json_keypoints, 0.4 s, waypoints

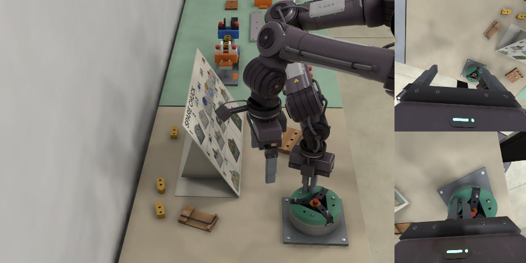R 325 -90 89, 0 0 -100, -82 58 0, 8. L 506 81 367, 0 0 -100, 0 -100 0, 110. Base. Camera 757 979 1161, -10 -79 -61, -98 16 -5
{"right": {"points": [325.1, -90.4, 208.9, 336.6, -98.3, 88.9, 313.4, -82.0, 88.9]}, "left": {"points": [505.8, 81.1, 487.4, 505.5, 16.3, 367.3, 505.6, 146.3, 367.4]}, "base": [0.0, 0.0, 0.000]}

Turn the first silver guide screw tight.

{"right": {"points": [324.7, -90.8, 210.0, 330.6, -111.3, 90.0, 318.5, -69.7, 90.1]}, "left": {"points": [505.9, 80.9, 487.4, 505.8, 16.0, 367.4, 505.8, 146.0, 367.5]}, "base": [0.6, -0.1, 0.000]}
